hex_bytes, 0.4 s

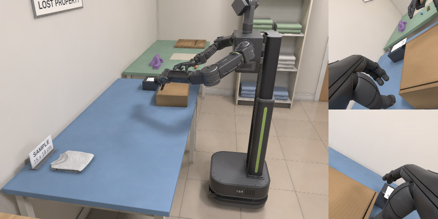R 108 665 2067, -49 83 -28, -87 -48 10, 81, tips 13 -11 103, 19 88 105, 5 90 105, -8 34 56, -18 32 51. L -33 663 1767, -14 93 35, 34 37 -86, 26, tips 13 -20 104, 20 -59 105, 5 -59 105, -9 -34 55, -18 -33 50. Base. Camera 821, 0 42 91, 100 1 0

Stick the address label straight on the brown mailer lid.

78282480778A7FA7D33BD8018CF8178067628127FF76D800800800800800800800800800800800800800ABD800800800800800800800800800800800800800800800800800800
